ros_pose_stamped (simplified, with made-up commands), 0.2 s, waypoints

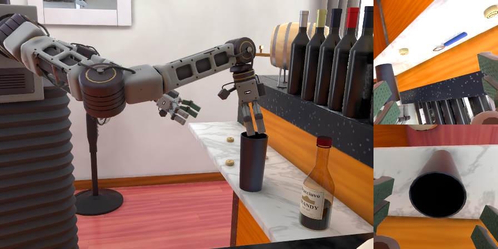R 622 -626 1001, 21 -17 -96, 62 79 -1, 112. L 649 -229 946, 53 -73 -43, 81 58 1, 112. Camera -88 -1406 1290, 50 83 -26, 86 -51 2
right_pose: {position: {x: 0.6222, y: -0.6259, z: 1.0010}, orientation: {x: 0.322, y: 0.937, z: -0.048, w: 0.127}}
right_gripper: {position: 0.1119}
left_pose: {position: {x: 0.6491, y: -0.2291, z: 0.9460}, orientation: {x: 0.387, y: 0.750, z: -0.242, w: 0.478}}
left_gripper: {position: 0.1120}

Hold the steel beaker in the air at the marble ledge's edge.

right_pose: {position: {x: 0.6206, y: -0.6259, z: 1.0035}, orientation: {x: 0.322, y: 0.937, z: -0.048, w: 0.127}}
left_pose: {position: {x: 0.6480, y: -0.2282, z: 0.9473}, orientation: {x: 0.387, y: 0.751, z: -0.242, w: 0.478}}
